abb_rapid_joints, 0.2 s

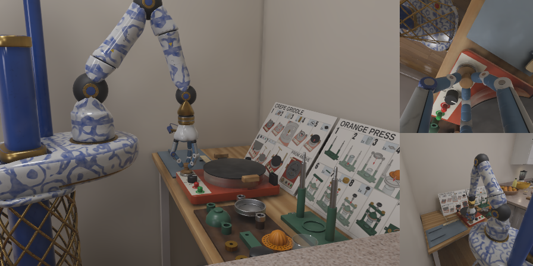R joints 21 30 -6 135 10 16 -14, 346 -142 80, 0 0 -100, 93 -37 0, 22, tips 0 -19 146, 16 9 146, -16 9 146. Torso joints 577. Base. Camera -349 -1110 462, 60 77 -22, 79 -62 0
MoveAbsJ [20.6,29.6,-6.1,134.8,9.9,16.0,-13.5], vmax, fine, tool0;
g_MoveTo 21.7;
Set_thumb [0.0,-19.0,146.0];
Set_index [16.5,9.2,145.8];
Set_middle [-16.5,8.9,146.1];
Set_torso [576.9];
Set_base [0.0,0.0,0.0];

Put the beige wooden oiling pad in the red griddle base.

g_MoveTo 24.7;
Set_thumb [0.0,-20.9,146.0];
Set_index [17.9,10.2,145.8];
Set_middle [-18.4,9.9,146.1];
